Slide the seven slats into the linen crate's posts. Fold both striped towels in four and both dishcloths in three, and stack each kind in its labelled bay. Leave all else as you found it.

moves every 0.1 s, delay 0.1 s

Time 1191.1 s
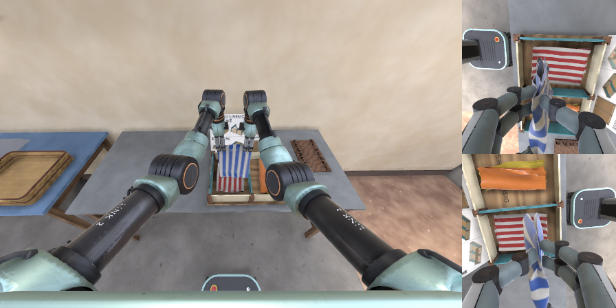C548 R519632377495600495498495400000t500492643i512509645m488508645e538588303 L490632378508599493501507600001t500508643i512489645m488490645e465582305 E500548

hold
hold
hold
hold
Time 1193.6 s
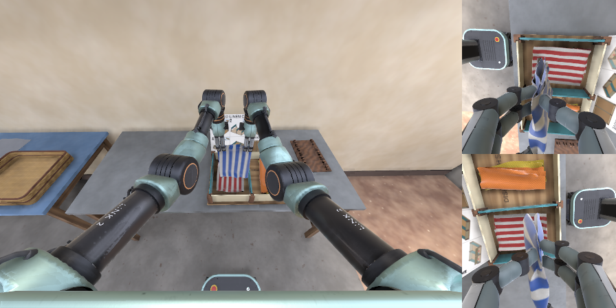C548 R519631377496600495498495400000t500492643i512509645m488508645e538588303 L490632378508599493501507600001t500508643i512489645m488490645e465582305 E500548

hold
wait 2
R499497502502500500500 L499497501502500500500
R498494505503500500500 L498493505504500500500
R496489510506499500500 L496489509506499501500
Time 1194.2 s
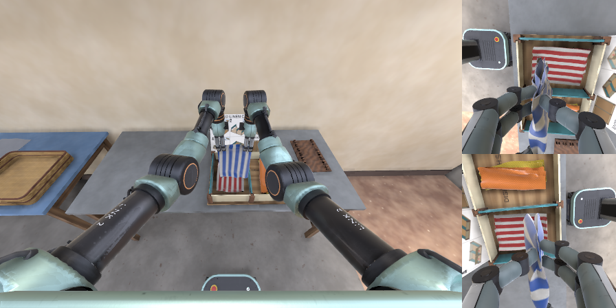C548 R519631378496600496498496400000t500492643i512509645m488508645e538588303 L490631378508599494501506600001t500508643i512489645m488490645e465582305 E500548

R494486515508499500500 L494486514508499501500
R493482519510499500500 L493482518510499501500
R493480522511499500500 L492480521512499501500
R493478523512499501500 L493478522513499501500
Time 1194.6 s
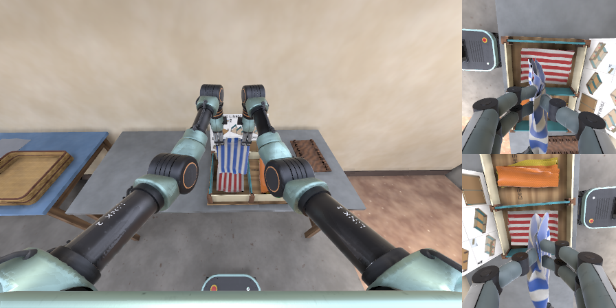C548 R517627383495600504499504400000t500491643i512509645m488508645e537584305 L488627383507600503500497600001t500508643i512489645m488490645e465582305 E500548

R494478523513499501500 L495479521513499501500
R496478523513500500500 L496478521513499501500
R498479523513500500500 L498478522513499501500
R499478523513499500500 L499477523514499501500
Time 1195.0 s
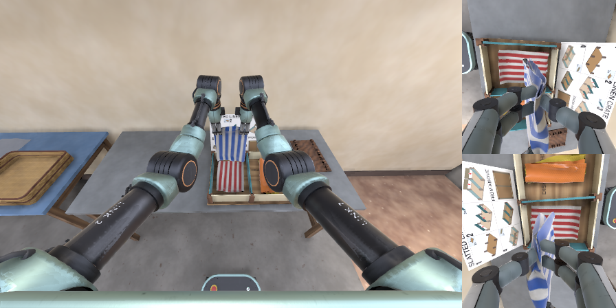C548 R514617395495597524500524403000t500492643i512509645m488508645e536580306 L485617395506597523498477597001t500508643i512490644m488491645e464580306 E500548

R500479522513499500500 L500479521513500501500
R500477523514500500500 L500478521513500500500
R500478522514501501500 L499478522514500500500
R500478521513500501500 L499478522514500500500
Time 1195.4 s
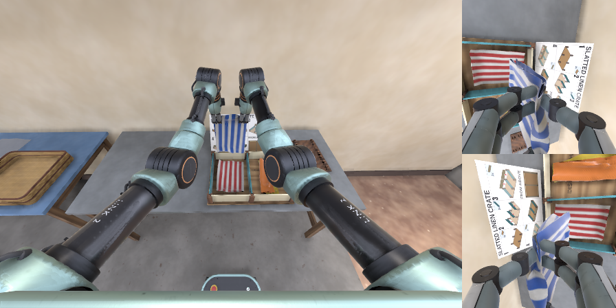C548 R514608406494591541501542409000t500492643i512509645m488508645e536576307 L485608405505591541498459591001t500508643i512490644m488491645e464578307 E500548

R500478521513500500500 L500478522513500500500
R500480519512500500500 L500480519512500500500i500518492
R500484515510500500500 L499484515510500500500
R501487511508500500500 L499487511508500500500
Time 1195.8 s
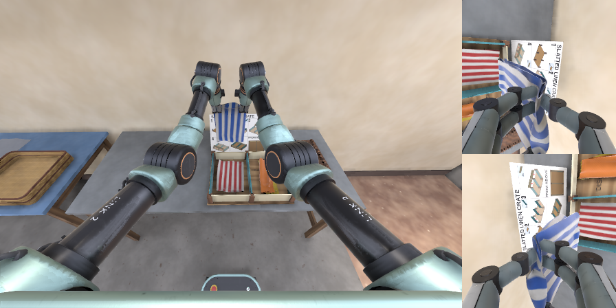C548 R514599416494582557500557418000t500492643i512509645m488508645e536574308 L485599415504582557498443582001t500508643i512490644m488491645e464575308 E500548

R500491507505500500500 L500491507505500500500
R500495502 L500495502
L500498499501500500500
L500499498
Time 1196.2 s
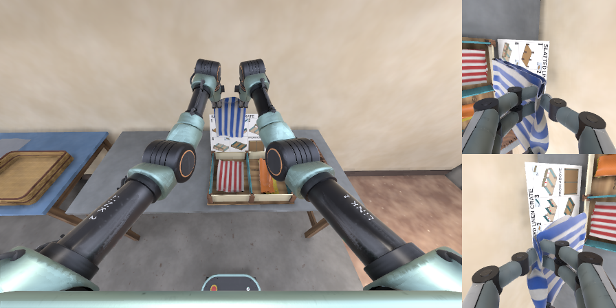C548 R514595420494577563500563423000t500492643i512509645m488508645e536572309 L485595419504577563498437578001t500509643i512490644m488491645e464573308 E500548

hold
hold
hold
hold
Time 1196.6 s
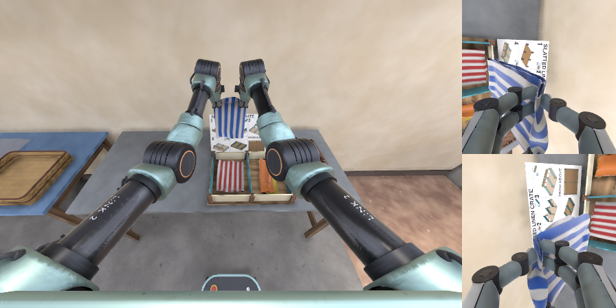C548 R514595420494577563500563422000t500492643i512509645m488508645e536572309 L485595419504577563498437577001t500509643i512490644m488491645e464574308 E500548

hold
hold
hold
hold
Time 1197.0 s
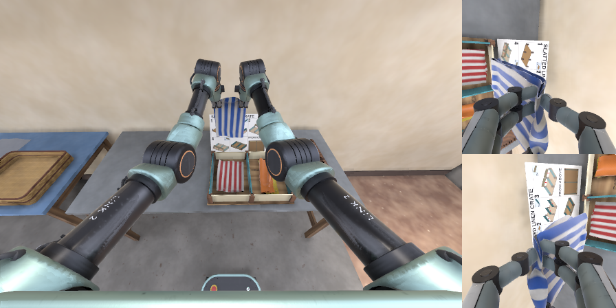C548 R514595420494577563500563422000t500492643i512509645m488508645e536572309 L485595419504577563498437577001t500509643i512490644m488491645e464574308 E500548

R501501498 L500500499
R501504498e500506500 L500504499e500503500
R501509498e500511500 L500509498e500509500
R500513498e500515500 L500514498e500515500
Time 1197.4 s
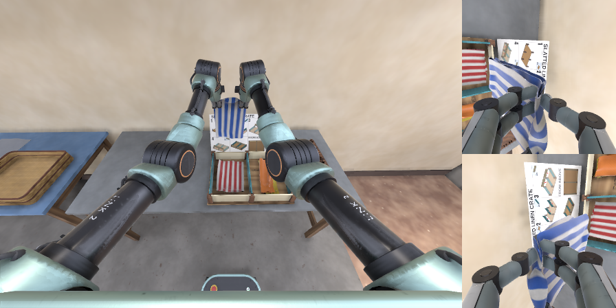C548 R514596420494577563500563423000t500492643i512509645m488508645e536573309 L485595419504577563498437577001t500509643i512491644m488491645e464573308 E500548

R500517499e500518500 L500517499e500518500
R500522499e500523500 L499523499e499522500
R500526499e500525499 L499526499e500525500
R500529498e500527499 L500529498e500526499
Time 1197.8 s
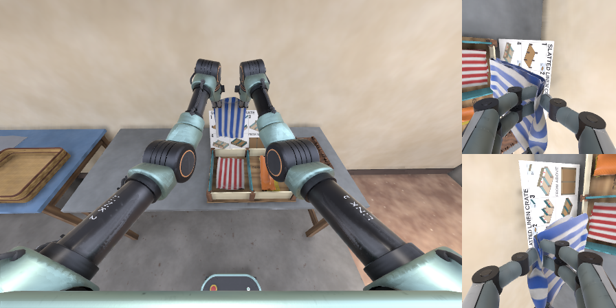C548 R514595420494577563500563423000t500492643i512509645m488508645e536573308 L485595419504577563498437577001t500509643i512490644m488491645e464573308 E500548

R500527498e500526499 L500527498e500525499
R500522499e500523500 L500523498e500523500
R500520499e500522500 L500521498e500522500
R500523498e500524500 L500523498e500523500
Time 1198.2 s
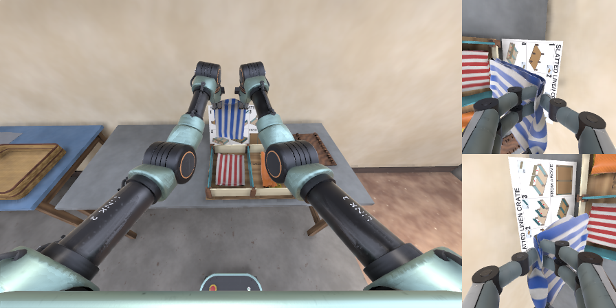C548 R514597419494577563500563423000t500492643i512509645m488508645e536574308 L485597419504577563498437577001t500509643i512491644m488491645e464574308 E500548

R500524498e500524500 L500523498e500523500
R500522499e500523500 L500522499e500522500
R501521499e500522500 L500521499e500521500
R501521498e500522500 L500521498e500522500
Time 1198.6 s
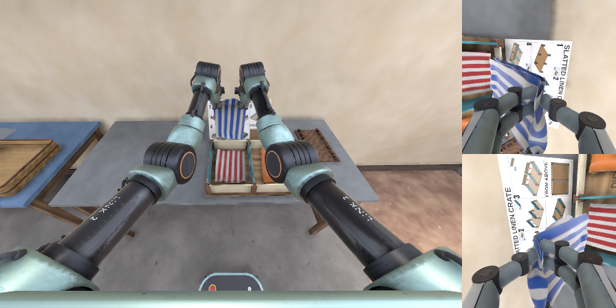C548 R514597419494577563500563422000t500492643i512509645m488508645e536575308 L485597419504577563498437577001t500509643i512490644m488491645e464576308 E500548

R500521498e500522500 L500521498e500521500
R500522498e500522500 L500523498e500522500
R500521499e500521500 L499521499e499521500
R500521499e500522500 L499521499e499521500
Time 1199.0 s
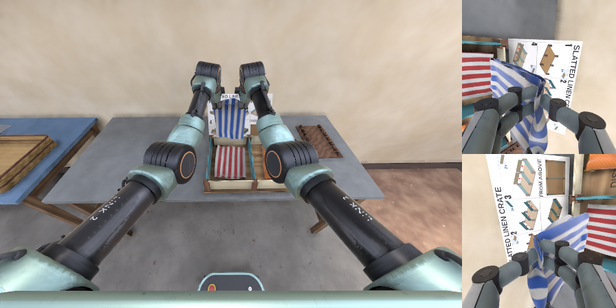C548 R514597419494577563500563423000t500492643i512509645m488508645e536574308 L485597419504577563498437577001t500509643i512490644m488491645e464574308 E500548

R500522499e500523500 L500522499e500522500
R500523499e500523500 L500523498e500523500
R500523499e500523500 L500523498e500523500
R501519499e500521500 L500519499e500521501
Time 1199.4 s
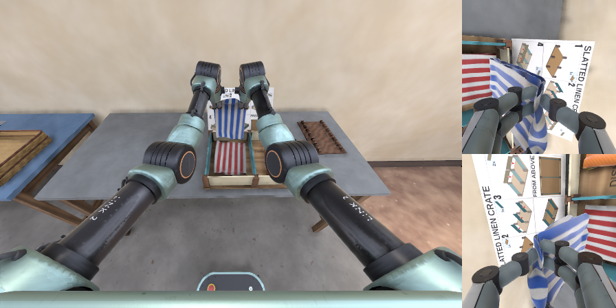C548 R514597419494577563500563423000t500492643i512509645m488508645e536574308 L485597419504577563498437577001t500509643i512491644m488491645e464574308 E500548

R501515498e500520501 L500515499e500518501
R500510498e500513501 L500510499e500512500
R500505499 L500505498
hold
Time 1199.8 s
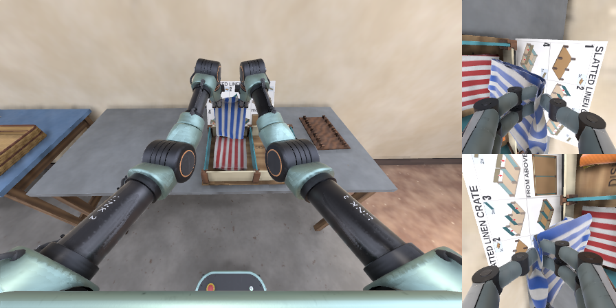C548 R514595419494577563500563422000t500492643i512509645m488508645e536573308 L485595419504577563498437577001t500509643i512490644m488491645e464573308 E500548

hold
hold
hold
R500500498
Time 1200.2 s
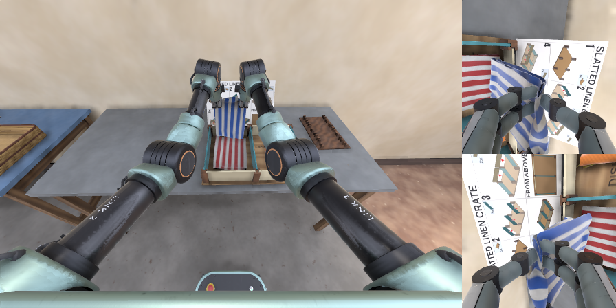C548 R514595420494577563500563423000t500492643i512509645m488508645e536572309 L485595419504577563498437577001t500509643i512490644m488491645e464574308 E500548

hold
hold
hold
hold
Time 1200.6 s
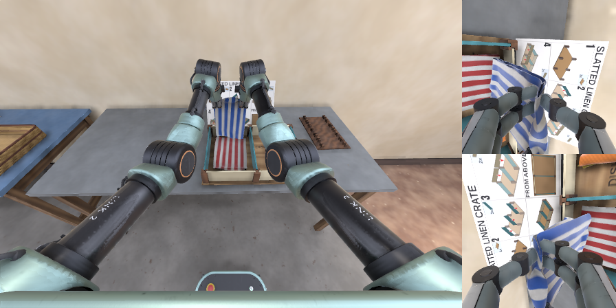C548 R514595419494577563500563422000t500492643i512509645m488508645e536573309 L485595419504577563498437577001t500509643i512490644m488491645e464574308 E500548

hold
hold
hold
hold
hold
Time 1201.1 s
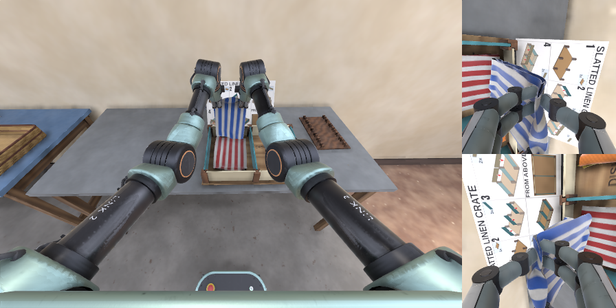C548 R514595419494577563500563422000t500492643i512509645m488508645e536573309 L485595419504577563498437577001t500509643i512490644m488491645e464574308 E500548

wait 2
R500499496499500500500 L499499496499500500500
R500499493498500500500 L499499493497500500500
R500499489495500500500 L499499489495500500500
R500499486493500500500 L500498487493500500500
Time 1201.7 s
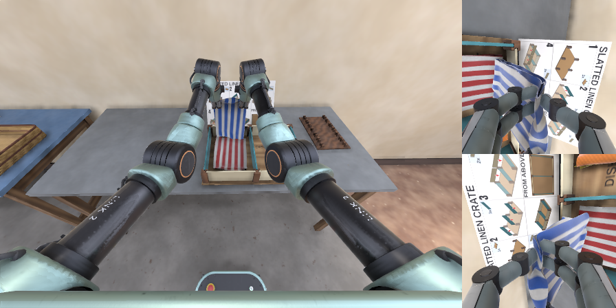C548 R514595418494579561500561421000t500492643i512509645m488508645e536573308 L485595418505579561498439579001t500509643i512490644m488491645e464574308 E500548

R500498485492501500500 L500499485492500500500
R500498485492501500500 L499498485492500500500
R500498488494500500500 L499499488494500500500
R500499492496500500500 L499499492496500500500
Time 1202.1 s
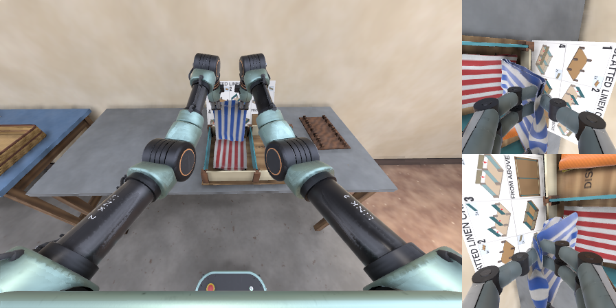C548 R514595412494585552500552415000t500492643i512509645m488508645e536572309 L484595412505585552498448585001t500509643i512490644m488491645e464572309 E500548

R501500495 L500500495
L500499497499500500500
hold
hold
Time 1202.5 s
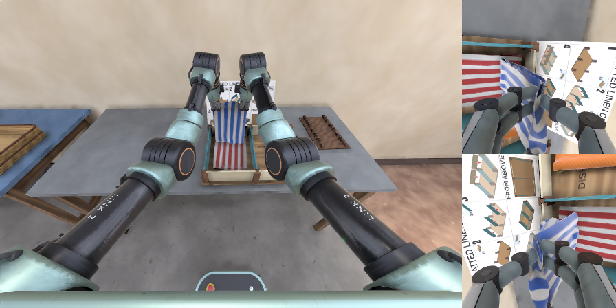C548 R514595411494587550500550413000t500492643i512509645m488508645e536571309 L485595410505587549498451587001t500508643i512490644m488491645e464572309 E500548

hold
hold
hold
hold
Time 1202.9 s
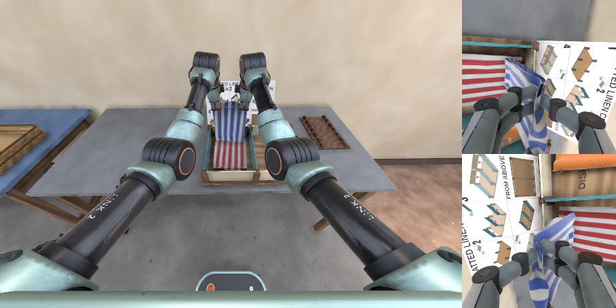C548 R514595411494587550500550413000t500492643i512509645m488508645e536571309 L484595410505587549498451587001t500508643i512490644m488491645e464572309 E500548

hold
hold
hold
hold
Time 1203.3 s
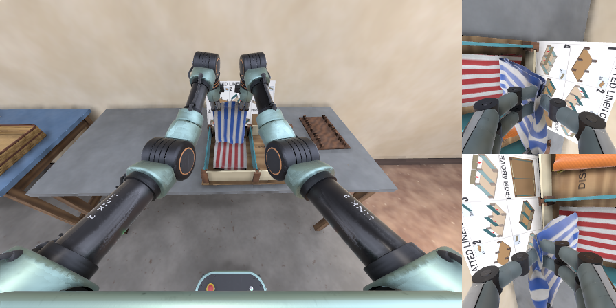C548 R514595411494587550500550413000t500492643i512509645m488508645e536571309 L484595410505587549498451587001t500508643i512490644m488491645e464572309 E500548

hold
hold
hold
hold
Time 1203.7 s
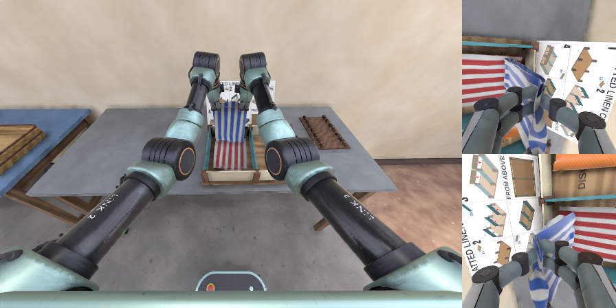C548 R514595411494587550500550413000t500492643i512509645m488508645e536571309 L484595410505587549498451587001t500508643i512490644m488491645e464572309 E500548

hold
hold
hold
hold
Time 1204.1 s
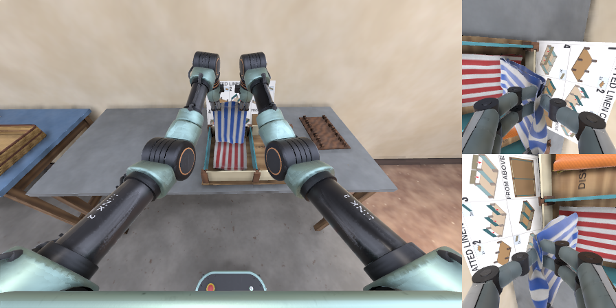C548 R514595411494587550500550413000t500492643i512509645m488508645e536571309 L484595410505587549498451587001t500508643i512490644m488491645e464572309 E500548

hold
hold
hold
hold
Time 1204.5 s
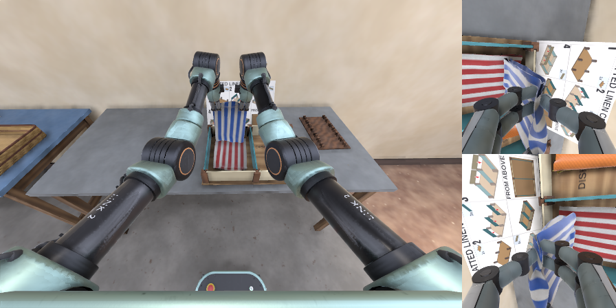C548 R514595411494587550500550413000t500492643i512509645m488508645e536571309 L484595410505587549498451587001t500508643i512490644m488491645e464572309 E500548

hold
hold
hold
hold
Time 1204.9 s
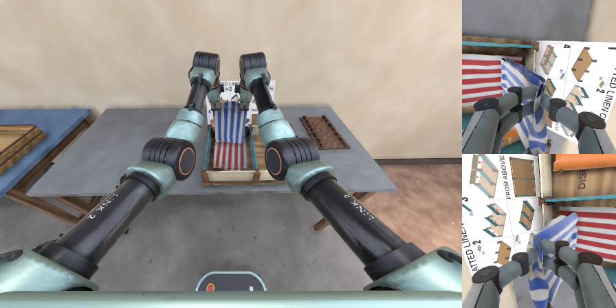C548 R514595411494587550500550413000t500492643i512509645m488508645e536571309 L484595410505587549498451587001t500508643i512490644m488491645e464572309 E500548

hold
hold
hold
hold
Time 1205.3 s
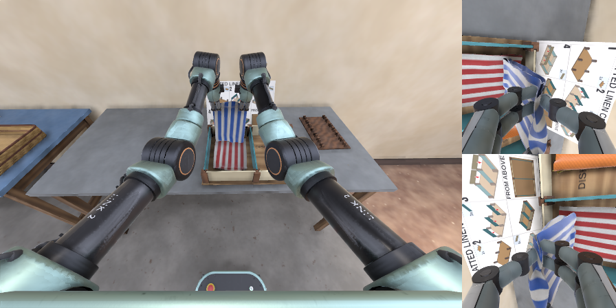C548 R514595411494587550500550413000t500492643i512509645m488508645e536571309 L484595410505587549498451587001t500508643i512490644m488491645e464572309 E500548

hold
hold
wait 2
R500499501501500500500 L500499501501500500500
R500499503502500500500 L500500504503500500500
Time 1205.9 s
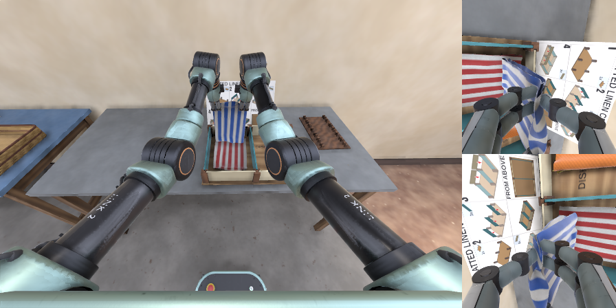C548 R514595411494587550500550413000t500492643i512509645m488508645e536571309 L484595410505587549498451587001t500508643i512490644m488491645e464572309 E500548

R501499506504500500500 L500500507505500500500
R501500509506500500500 L501500509506500500500
R502501512508500500500 L501500511508500500500
R502501514509500500500 L501501513510500500500
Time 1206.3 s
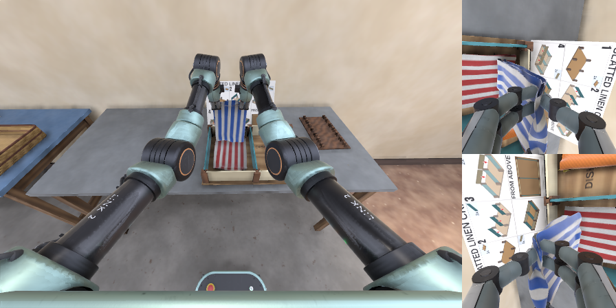C548 R514595414494584554500554416000t500492643i512509645m488508645e536572309 L485595414505584554498446584001t500509643i512490644m488491645e464572309 E500548

R501502515510499500500 L501502514510500500500
R500502514510499500500 L500502514510500500500
R500502515510500500500 L500503515510500500500
R500502516510500500500 L500503516510500500500
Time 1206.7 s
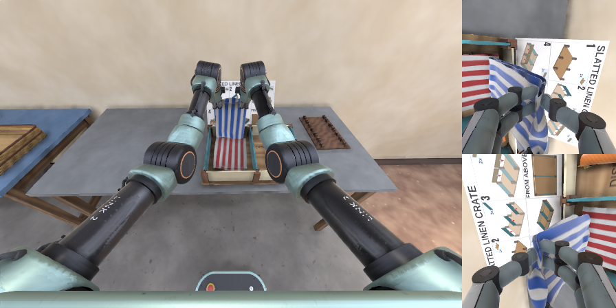C548 R514596421494576565501565424000t500492643i512509645m488508645e536574308 L485596420505576565498435576001t500509643i512491644m488491645e464575308 E500548

R500504514511500501500 L499503514511500500500
R500506510509500501500 L500505510510500500500
R500511502504500500500 L500511503504500500500
R500512495499500500500 L500513495498500500500
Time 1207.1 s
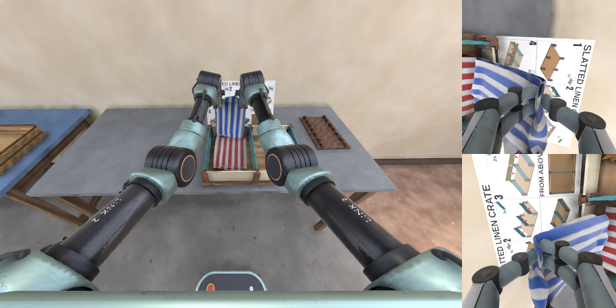C548 R514598427493566575500575434000t500492643i512509645m488508645e537576308 L485598427505566575498425566001t500509643i512491644m488491645e464578307 E500548

R500512488494500500500 L500512489494500500500
R500507485491500500500 L500508485492500500500
R500505483490500500500 L500505483490500500500
R500504483490500500500 L500505482490500500500
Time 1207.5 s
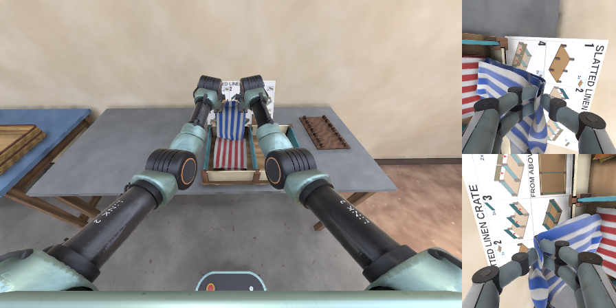C548 R514603424494571570500570429000t500492643i512509645m488508645e537578307 L485603424505571571498429571001t500509643i512491644m488491645e464579306 E500548

R501505483490500500500 L500504483490500500500
R501505483491500500500 L500506483490500500500
R501505485492500499500 L500504485492500500500
R500504487493500499500 L500504487493500500500
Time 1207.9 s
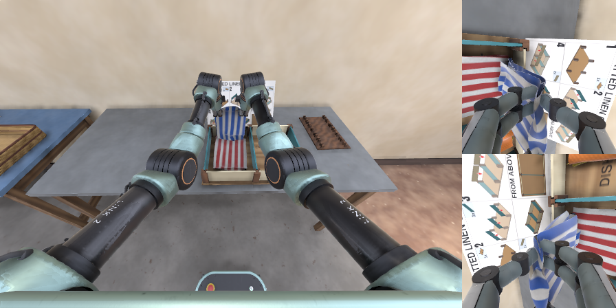C548 R514606417493580559500559420000t500492643i512509645m488508645e536579307 L485606417505580560498440580001t500509643i512490644m488491645e464579307 E500548

R500503489494500500500 L500503489494500500500
R500502492496501500500 L500502492496500500500
hold
R500499498499500500500
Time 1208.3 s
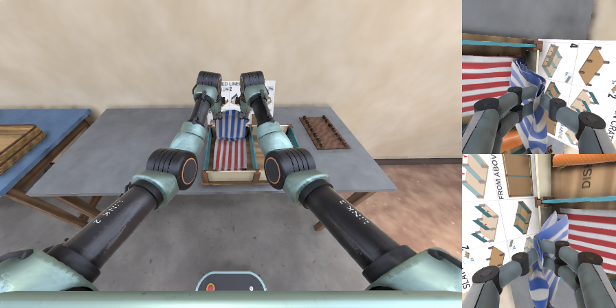C548 R514608412494585552500553415000t500492643i512509645m488508645e536578307 L485608412505585553498447585001t500509643i512490645m488491645e465579307 E500548

hold
R501499499
hold
hold
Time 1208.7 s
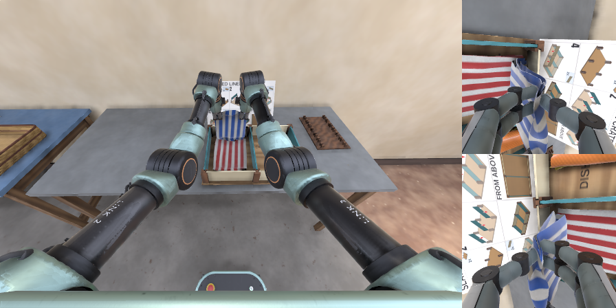C548 R514608412494585552500552414000t500492643i512509645m488508645e536578307 L485608412505585552498448585001t500509643i512490645m488491645e465579307 E500548

hold
hold
hold
hold
hold
hold
hold
hold
hold
hold
hold
Ri500481490
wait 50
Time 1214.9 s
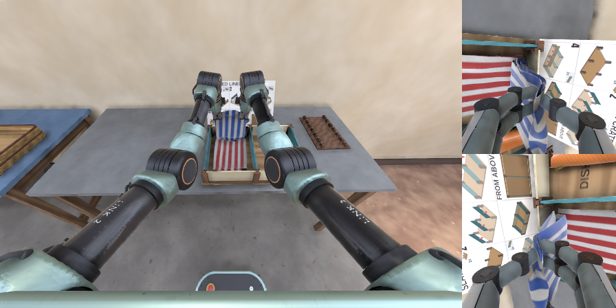C548 R514608412494585552500552414000t500492643i512509645m488508645e536578307 L485608412505585552498448585001t500509643i512490645m488491645e465579307 E500548

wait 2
R500499497499500500500 L499499497499500500500
R500499494498500500500 L499500494497500500500
R500500491496500500500 L499500491496500500500
R500501488494500500500 L500501488494500500500
R500503485493500500500 L500503485492500500500
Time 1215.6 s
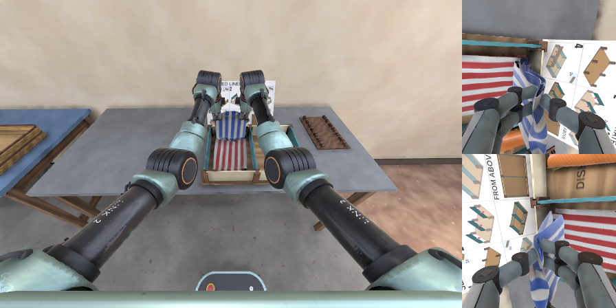C548 R514608410494587549500549413000t500492643i512509645m488508645e536578307 L485608410505587549498451587001t500508643i512490645m488491645e464579307 E500548

R501505483491500500500 L500504483491500500500t500476486
R501508482490500500500 L500506482491500500500
R501509482491500500500 L500509481490500500500
R500514481491500500500 L500513480490500500500
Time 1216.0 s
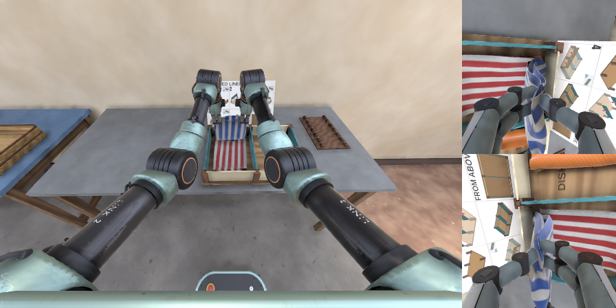C548 R514611404494592538500538408000t500492643i512509645m488508645e536578307 L485611404505592538498462592001t500508643i512490645m488491645e465579307 E500548

R500517481491500500500 L500517481491500500500
R500520480490500500500 L500520481491500500500i500519491
R501519481491500500500 L500519482491500500500
R501519482491500500500 L500519482491500500500
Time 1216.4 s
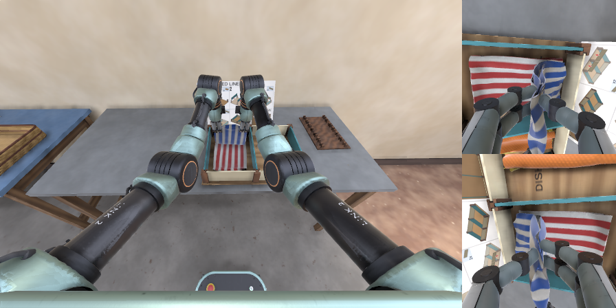C548 R514618396494597525501525403000t500492643i512509645m488508645e536581306 L485618396505597525498475597001t500508643i512490645m488491645e465581306 E500548

R501520483492500500500 L500519483492500500500m500520490
R500520484492500500500 L500520483492500500500
R500520484492500500500 L500521483492500500500
R500520484492500499500 L500520484492500500500
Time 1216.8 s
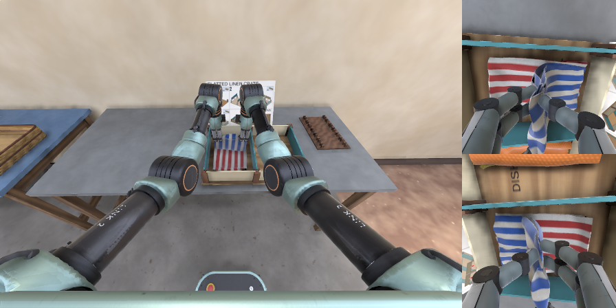C548 R514627389494599513501513401000t500492643i512509645m488508645e536584305 L486627388505599513498487599000t500508643i512490645m488490645e465584305 E500548

R501521484493500499500 L500520485493500500500
R500521485493500500500 L500520485493500500500
R501521485493500500500 L499521484493500500500
R501521484493500500500 L499521484493500500500
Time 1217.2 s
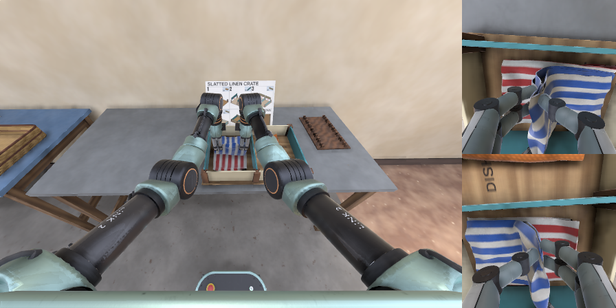C548 R514636382495600502501503400000t500492643i512509645m488508645e537586304 L486636382505600502498498600000t500507643i512489645m488490645e464586304 E500548

R500520484493500500500 L500521484493500500500m500521490
R500519484493500500500 L500520484493500500500
R501519484494500500500 L500519484494500499500
R501518485495500500500 L500517486495500499500
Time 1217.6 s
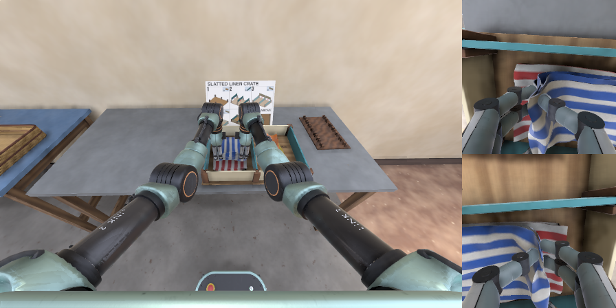C548 R515645376495600492501492400000t500492643i512509645m488509645e537588303 L486645375505600492498508600000t500507643i512489645m488490646e464588303 E500548

R500515488496500500500 L500515488496500500500
R500511491497500500500 L500511491
R500507494 L500507494498500500500t500477486i500520490
R500503496 L500503496
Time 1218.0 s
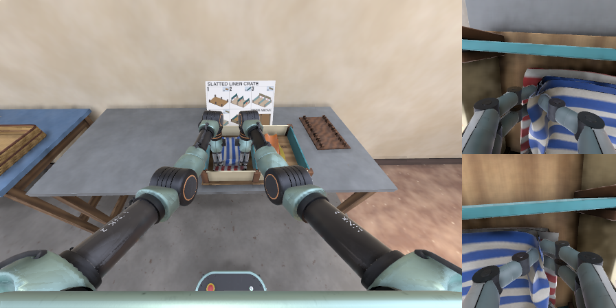C548 R515652371495599486501486401000t500492643i512509645m488509645e537590302 L486652370505599486498514599000t500507643i512489645m488490646e464591301 E500548

R500500498
hold
hold
hold
hold
